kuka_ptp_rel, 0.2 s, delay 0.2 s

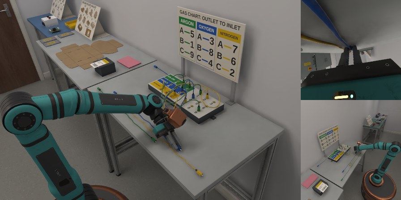R joints 0 -12 128 -59 73 112, 504 -183 895, 3 -82 -57, 100 3 0, 13. Base. Camera 20 -823 1717, 41 71 -57, 83 -55 -8

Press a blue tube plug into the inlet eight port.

PTP_REL {A1 0.58, A2 -1.11, A3 -2.30, A4 2.42, A5 0.75, A6 -3.70}
GRIP(0.3)
